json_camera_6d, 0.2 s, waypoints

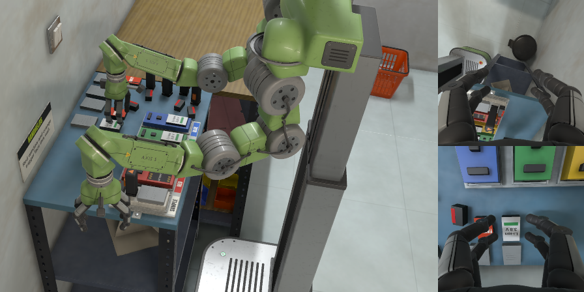R -334 -104 1810, -7 74 67, -14 66 -74, 51, tips 18 -33 146, 18 33 147, -18 33 146, -18 -33 146. L -286 185 1345, -9 74 67, -99 3 -16, 76, tips 18 46 146, 18 -46 147, -18 -46 147, -18 46 147. Base. Camera 1226, 9 -74 -67
{"right": {"position": [-0.334, -0.104, 1.810], "rotation": [0.987, 0.151, -0.057, -0.143, 0.658, -0.739], "gripper": 0.051, "thumb": [0.018, -0.033, 0.146], "index": [0.018, 0.033, 0.147], "middle": [-0.018, 0.033, 0.146], "ring": [-0.018, -0.033, 0.146]}, "left": {"position": [-0.286, 0.185, 1.345], "rotation": [0.134, 0.677, -0.724, -0.987, 0.025, -0.159], "gripper": 0.076, "thumb": [0.018, 0.046, 0.146], "index": [0.018, -0.046, 0.147], "middle": [-0.018, -0.046, 0.147], "ring": [-0.018, 0.046, 0.147]}, "base": [0.000, 0.000, 0.000]}

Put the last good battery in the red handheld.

{"right": {"position": [-0.360, -0.102, 1.818], "rotation": [0.985, 0.165, -0.053, -0.150, 0.657, -0.739], "gripper": 0.051, "thumb": [0.018, -0.032, 0.147], "index": [0.018, 0.033, 0.147], "middle": [-0.018, 0.035, 0.147], "ring": [-0.018, -0.033, 0.146]}, "left": {"position": [-0.285, 0.185, 1.345], "rotation": [0.134, 0.678, -0.723, -0.987, 0.026, -0.158], "gripper": 0.077, "thumb": [0.018, 0.047, 0.146], "index": [0.018, -0.047, 0.146], "middle": [-0.018, -0.047, 0.146], "ring": [-0.018, 0.046, 0.147]}, "base": [0.000, 0.001, 0.000]}
